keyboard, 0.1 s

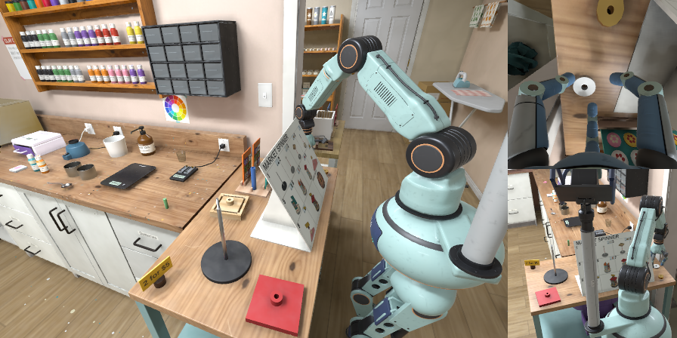R 225 563 1048, 2 100 -6, -71 -3 -71, 60, tips 0 -38 147, 33 19 147, -33 19 147. Base. Camera 603, -2 49 87, 100 5 0

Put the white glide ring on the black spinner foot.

-
